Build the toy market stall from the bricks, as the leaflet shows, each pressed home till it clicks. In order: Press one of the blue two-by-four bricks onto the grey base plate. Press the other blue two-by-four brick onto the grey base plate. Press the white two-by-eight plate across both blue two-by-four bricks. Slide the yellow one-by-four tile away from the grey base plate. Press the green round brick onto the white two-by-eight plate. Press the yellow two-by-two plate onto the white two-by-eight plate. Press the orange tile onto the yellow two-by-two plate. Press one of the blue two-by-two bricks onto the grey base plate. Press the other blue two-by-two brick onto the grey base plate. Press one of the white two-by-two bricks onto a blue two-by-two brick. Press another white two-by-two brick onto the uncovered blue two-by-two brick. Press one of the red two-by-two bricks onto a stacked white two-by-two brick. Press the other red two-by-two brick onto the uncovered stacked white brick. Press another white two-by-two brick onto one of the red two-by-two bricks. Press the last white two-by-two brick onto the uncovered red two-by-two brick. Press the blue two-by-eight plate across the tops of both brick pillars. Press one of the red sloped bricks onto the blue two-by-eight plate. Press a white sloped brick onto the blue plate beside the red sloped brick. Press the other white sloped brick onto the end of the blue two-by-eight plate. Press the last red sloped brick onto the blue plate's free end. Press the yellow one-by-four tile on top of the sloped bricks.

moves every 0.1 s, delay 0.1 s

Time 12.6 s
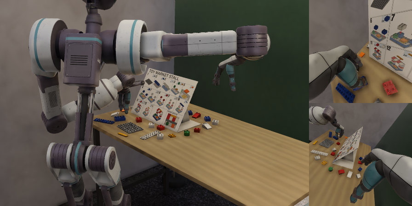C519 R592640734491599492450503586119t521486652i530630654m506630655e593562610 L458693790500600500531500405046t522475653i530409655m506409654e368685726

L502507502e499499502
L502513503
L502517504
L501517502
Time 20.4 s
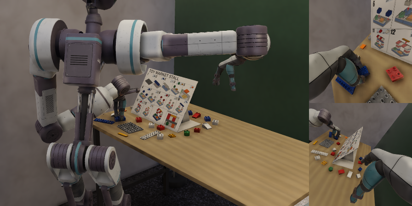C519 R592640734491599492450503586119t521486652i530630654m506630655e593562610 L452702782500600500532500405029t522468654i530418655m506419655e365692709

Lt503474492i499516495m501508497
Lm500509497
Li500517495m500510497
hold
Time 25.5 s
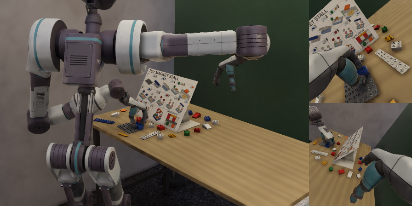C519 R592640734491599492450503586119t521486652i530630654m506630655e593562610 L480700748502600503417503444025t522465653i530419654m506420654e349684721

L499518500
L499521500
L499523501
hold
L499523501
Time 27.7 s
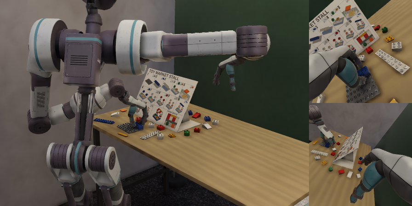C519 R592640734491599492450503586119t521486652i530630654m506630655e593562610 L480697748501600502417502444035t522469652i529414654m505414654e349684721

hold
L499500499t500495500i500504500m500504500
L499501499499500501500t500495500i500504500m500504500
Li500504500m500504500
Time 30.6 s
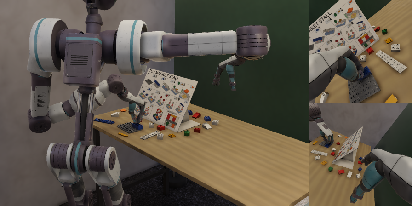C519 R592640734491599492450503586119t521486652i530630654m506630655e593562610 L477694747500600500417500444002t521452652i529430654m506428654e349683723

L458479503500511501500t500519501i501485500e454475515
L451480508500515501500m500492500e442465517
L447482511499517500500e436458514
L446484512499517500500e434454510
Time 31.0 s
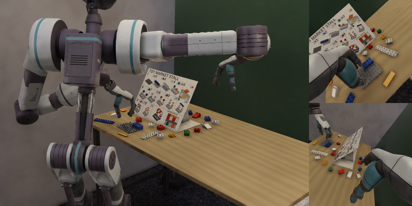C519 R592640734491599492450502587119t521486652i530630654m506630655e593562610 L459685749500600501409500459045t521475654i530410655m506410654e331674728

L446485513499517500500
L446485513499518500500
L446486513498518500500
L446486514498517500500
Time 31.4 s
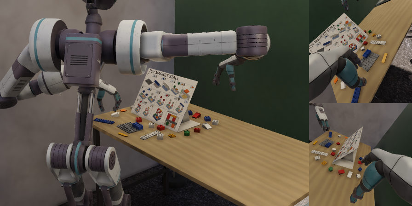C519 R592640734491599492450502587119t521486652i530630654m506630655e593562610 L436678754500600501401500484046t521475654i530409655m506409655e304653730

L446486514499517501500
L446485514499518501500
L447485514499518500500
L447486514499517500500
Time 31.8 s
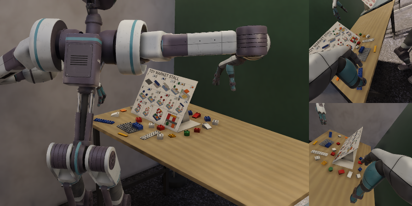C519 R592640734491599492450502587119t521486652i530630654m506630655e593562610 L413672760500600501400500509046t521475654i530409655m506409655e284630726

L446486514499517500500
L446486514499518501500
L447486516499518501500
L451487522499517501500
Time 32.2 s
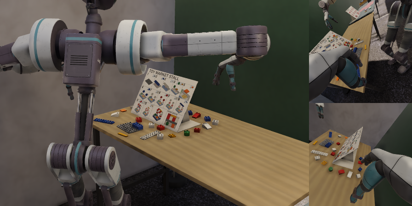C519 R592640734491599492450503587119t521486652i530630654m506630655e593562610 L391666766501600501406500534046t521475654i530409655m506409655e273611719

L465493534499517501500
L484500545499518501500
L508508549499518501500
L525513549499517501500e548544555
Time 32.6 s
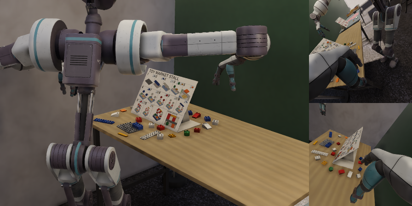C519 R592640734491599492450503587119t521486652i530630654m506630655e593562610 L379664781501600501418501557046t521475654i530409655m506409655e275612723

L534515546500517502500
L537514544501518502500
L538515543501518501500
L538514543500517501500
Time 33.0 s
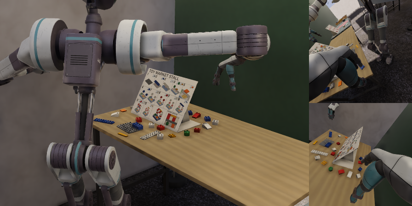C519 R592640734491599491450503586119t521486652i530630654m506630655e593562610 L393670800501600500435501576046t521475654i530409655m506409655e296628745

L540514541500514501500e553503546
L542514539501511501500e548493543
L544513536e548495536
L547513533501502500500e550502529
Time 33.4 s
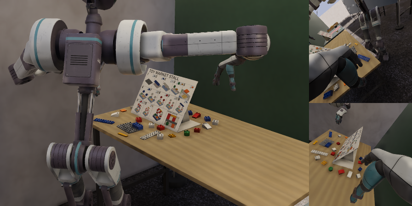C519 R592640734491599491450503586119t521486652i530630654m506630655e593562610 L409676816500600499450501586046t521475654i530409655m506409655e318631764

L549513530e551503525
L551513527
L552511525
L553512524
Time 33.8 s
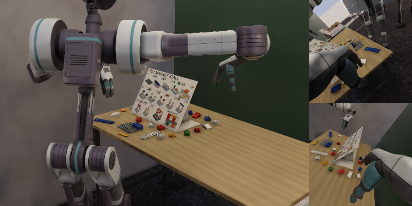C519 R592640734491599491450503586119t521486652i530630654m506630655e593562610 L429681828500600499450501587046t521475654i530409655m506409655e340632775

L553511524
L554512523
L554511524
L554511523e565485512
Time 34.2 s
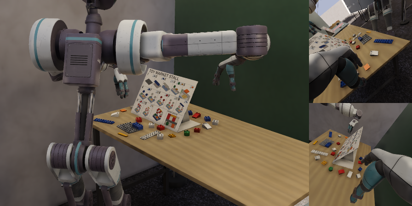C519 R592640734491599491450503586119t521486652i530630654m506630655e593562610 L448685837500600499450501587046t521475654i530409655m506409655e365630782

L553511523e569480509
L552512522e576477504
L548510517e574476499
L542508510e568475495
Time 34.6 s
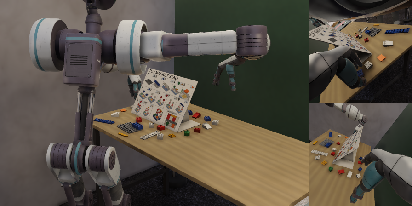C519 R592640734491599491450503586119t521486652i530630654m506630655e593562610 L470690847500600499450501587046t521475654i530409655m506409655e395623786

L528505502502500500500e540484496
L516502495e507497499
L505502494
hold
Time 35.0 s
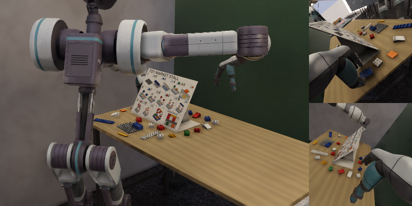C519 R593641734491599492450503586119t521486652i530630654m506630655e593562610 L482692848500600500450500587046t521475654i530409655m506409655e413616785

hold
hold
hold
hold
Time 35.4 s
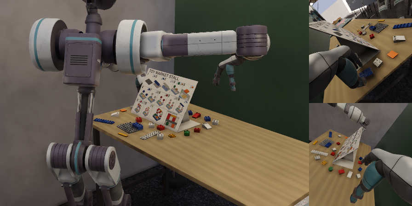C519 R592640734491599492450503586119t521486652i530630654m506630655e593562610 L482692847500600500450500587046t521475654i530409655m506409655e411617785

hold
hold
hold
L499504498
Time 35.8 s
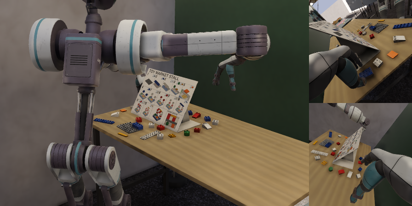C519 R592640734491599492450503586119t521486652i530630654m506630655e593562610 L482692847500600500450500587046t521475654i530409655m506409655e411617785

L498509495
L497517494
L498521495499499500500t500496500i500503500m500502500e499504499
L499519497t500493500i500506500m500505500e504500499
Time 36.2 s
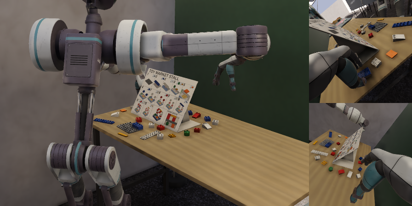C519 R592640734491599492450503586119t521486652i530630654m506630655e593562610 L482697846500600500450500587046t521475654i530409655m506409655e409620784

L499513500500500500500t500493500i500506500m500505500e505499499
L501506500t500494500i500506500m500505500e504499499
Lt500495500i500506500m500505500e501500499
Lt500495500i500506500m500505500
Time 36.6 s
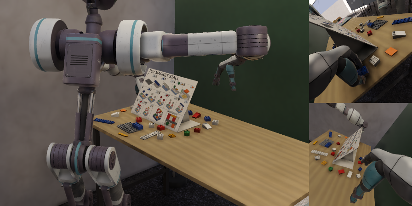C519 R592640734491599492450503586119t521486652i530630654m506630655e593562610 L482702845500600500450500586031t522467654i530417655m506415655e411620784

L499500500t500500499i500501500m500505500
Lt500494498i500505498m500501499
Lt501484496i500511497m500503498
Lt502474493i500516495m500506497
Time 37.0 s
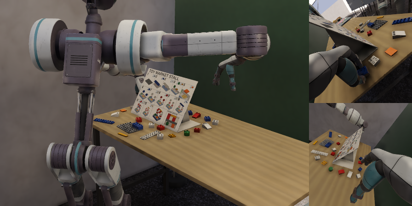C519 R592640734491599492450503586119t521486652i530630654m506630655e593562610 L481702845500600500450500586028t521467653i530419655m506418654e411620784

Lt503472491i500518494m500508497
Lt503474492
hold
hold
L499494501
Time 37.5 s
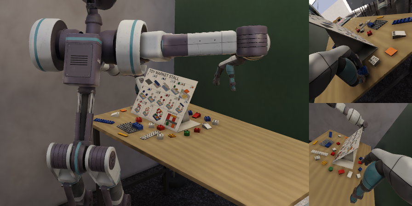C519 R592640734491599492450503586119t521486652i530630654m506630655e593562610 L481702845500600500450500586026t521465653i531420655m505418654e411620784

L495488501
L483483500
L470483496
L456486492
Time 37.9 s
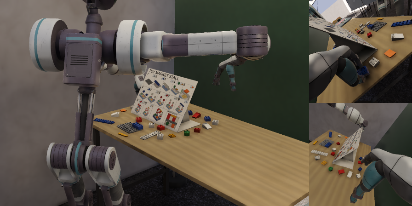C519 R593640734491599492450503586119t521486652i530630654m506630655e593562610 L480698845500600500450500587026t521465653i531420655m505418654e404620786

L447490488e427508502
L443495486e429507498
L444496485499499500500e433506493
L445498485499495500500e434507488
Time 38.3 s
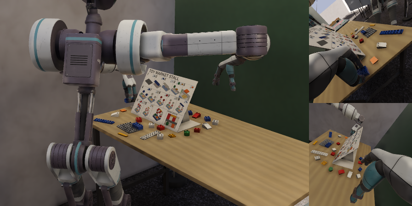C519 R592640734491599492450503586119t521486652i530630654m506630655e593562610 L461693842500600501450499586026t521465653i531420655m505418654e374623787

L444497485499490500500e433506484
L443497485499486500500e432505479
L443498485499484500500e433503475
L444498486499483499500e435501473
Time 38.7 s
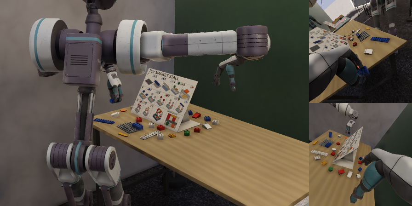C519 R592640734490599492450502587119t521486652i530630654m506630655e593562610 L435692835500600501439499579026t521465653i531420655m505418654e346625780

L445497485499483499500e437499470
L446496482499483500500e439496466
L448493479499483500500e441492463
L453490472499483500500e442488460
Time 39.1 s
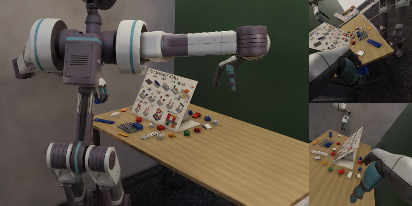C519 R592640734491599492450503587119t521486652i530630654m506630655e593562610 L412690829500600501421499562026t521465653i531420655m505418654e318625768

L460487464499483500500t504474492m501508497e444485457
L472482457500483500500e448481456
L484480451500483500500e454479457
L500482448499483499500e463480462
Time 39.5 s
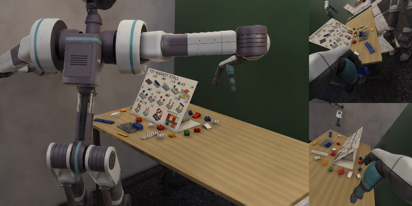C519 R592640734491599492450502587119t521486652i530630654m506630655e593562610 L395685814499600501408499540026t521465653i531420655m506418654e294618750

L513485450499482499500
L527492456499482500500
L538499462500483500500
L547505471500483499500
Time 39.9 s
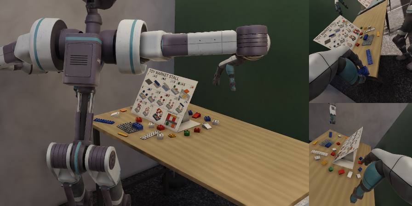C519 R592640734491599492450502586119t521486652i530630654m506630655e593562610 L399678794499600500401499514026t521465653i531420655m506418654e282612737

L551509477500483499500
L553511479500483499500
L553511481500483499500e526530517
L553512481501483499500
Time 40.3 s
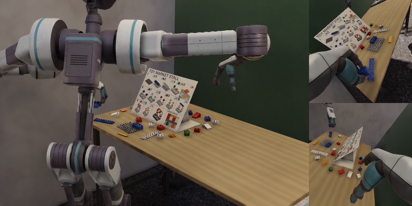C519 R592640734491599491450503586119t521486652i530630654m506630655e593562610 L419681782499600500401499490026t521465653i531420655m506418654e288620741

L553512481501482500500
L553511481501482500500
L553511481501482500500
L553513481501483500500
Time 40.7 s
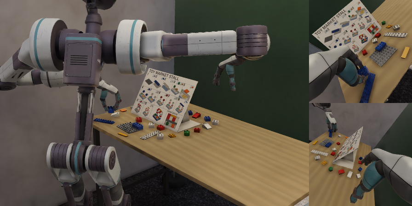C519 R592640734491599491450503586119t521486652i530630654m506630655e593562610 L441686774500600499406500465026t521465653i531420655m506418654e304637747

L552514481501483500500
L546515483501486500500e553541500
L537516485501491501500
L523516490501495501500t505474492
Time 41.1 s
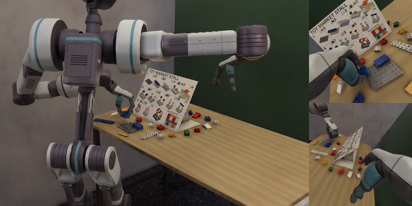C519 R592640734491599491450503586119t521486652i530630654m506630655e593562610 L463691765501600499417500444026t521465653i531420655m506418654e326656748

L510513493
L502507497
L500503499
hold
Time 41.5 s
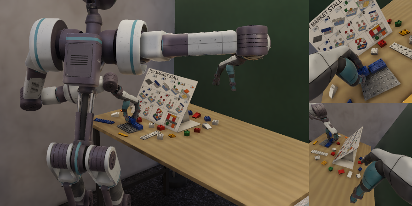C519 R592640734491599492450503586119t521486652i530630654m506630655e593562610 L469696762500600500420500440026t523465653i531420655m506418654e333662746

hold
hold
hold
hold
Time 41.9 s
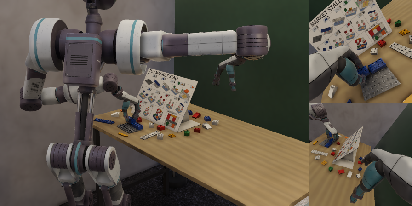C519 R592640734491599492450503586119t521486652i530630654m506630655e593562610 L469697762500600500420500440026t523465653i531420655m506418654e333662746

L501502500500500499500
L503503500501499498500
L503504499
L502504498
L501504498
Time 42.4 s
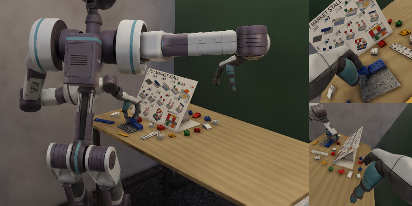C519 R592640734491599492450503586119t521486652i530630654m506630655e593562610 L470698762502600501420502440026t523465653i531420655m506418654e333663745

L501503498
L501503499
L500504500
L500505500
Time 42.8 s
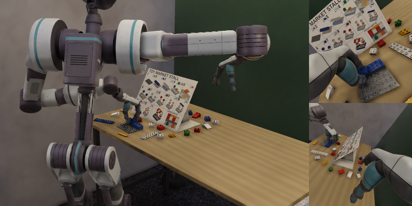C519 R592640734491599492450503586119t521486652i530630654m506630655e593562610 L470699761502600501420502440026t523465653i531420655m506418654e333664744

L500507500
L500509500
L499511500
L499514500t501474492
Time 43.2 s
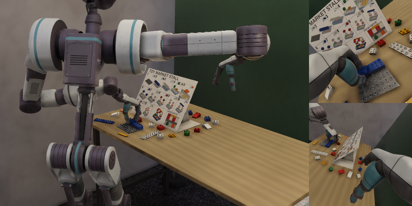C519 R592640734491599492450503586119t521486652i530630654m506630655e593562610 L470700762502600501420502440026t523465653i531420654m506419654e333664744

L499516500
hold
hold
L499505500
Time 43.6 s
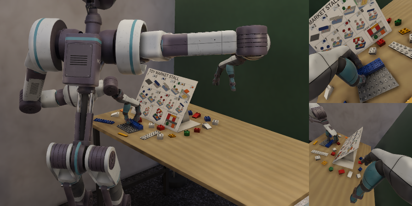C519 R592640734491599492450503586119t521486652i530630654m506630655e593562610 L470700761502600501420502440025t522465653i531420654m506419653e333665744

L499498500500500500500e499498503
L499495500
L499494499
L499498499
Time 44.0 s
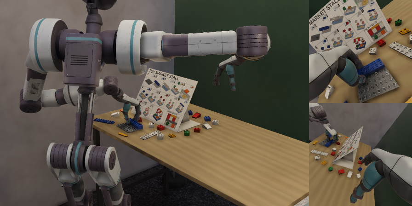C519 R592640734491599491450503586119t521486652i530630654m506630655e593562610 L470699761502600500420502439026t521465653i531420654m506418654e333664745

L499503500
L500506500
L501506500
L501506500
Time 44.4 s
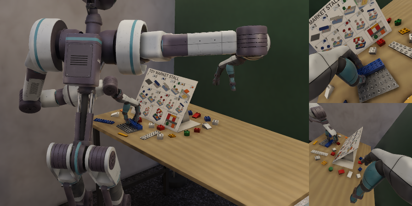C519 R592640734491599492450503586119t521486652i530630654m506630655e593562610 L470700761502600501420502440026t521465653i531420654m506418654e333664744

L500509500
L500511500
L500513500
L500514500
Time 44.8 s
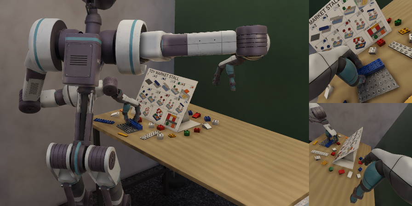C519 R592640734491599492450503586119t521486652i530630654m506630655e593562610 L470700761502600501420502440026t521465653i531420654m506418653e333664744

hold
hold
L500516500500499500500
L500519500
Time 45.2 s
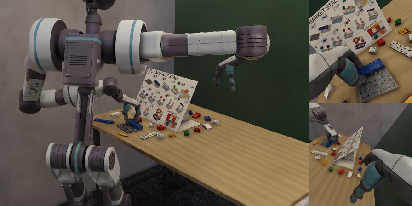C519 R592640734491599492450503586119t521486652i530630654m506630655e593562610 L470700761502600500420501439026t521465653i531420654m506419653e333664744

L500521500
L499523500
hold
hold
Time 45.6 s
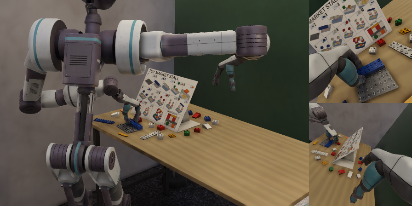C519 R592640733491599492450503586119t521486652i530630654m506630655e593562610 L470701761501600500421501439026t520465653i530420654m506418653e334665744

L499513500
L499504500t503480495i499513497m500506499
L500502500t501493499i500505499m500502500
L500502500t499500500i500500499m500500499
